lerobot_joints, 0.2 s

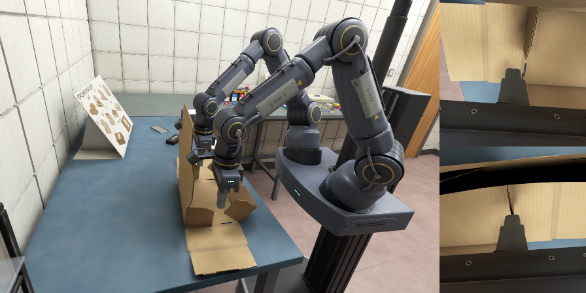R joints -22 45 -11 92 -16 48 23, 504 -101 76, 2 0 -100, 3 -100 0, 0. L joints -39 45 -47 96 14 51 -7, 485 173 106, -1 0 -100, 1 -100 0, 0. Torso joints 577. Base. Camera 637 675 516, -23 -88 -42, -97 20 10
{"right_j1.pos": -21.9, "right_j2.pos": 45.2, "right_j3.pos": -11.1, "right_j4.pos": 91.7, "right_j5.pos": -15.9, "right_j6.pos": 48.5, "right_j7.pos": 23.0, "right_grip.pos": 0, "left_j1.pos": -39.1, "left_j2.pos": 44.6, "left_j3.pos": -46.7, "left_j4.pos": 96.3, "left_j5.pos": 13.8, "left_j6.pos": 51.4, "left_j7.pos": -6.5, "left_grip.pos": 0, "t1.pos": 576.8, "forward.pos": 0.0, "left.pos": 0.0, "turn_left.pos": 0.0}

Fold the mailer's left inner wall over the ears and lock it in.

{"right_j1.pos": -21.3, "right_j2.pos": 46.4, "right_j3.pos": -10.9, "right_j4.pos": 91.5, "right_j5.pos": -15.6, "right_j6.pos": 48.4, "right_j7.pos": 22.7, "right_grip.pos": 0, "left_j1.pos": -32.1, "left_j2.pos": 41.9, "left_j3.pos": -47.2, "left_j4.pos": 95.7, "left_j5.pos": 11.9, "left_j6.pos": 51.5, "left_j7.pos": -12.6, "left_grip.pos": 0, "t1.pos": 575.9, "forward.pos": 0.1, "left.pos": 0.2, "turn_left.pos": 0.0}
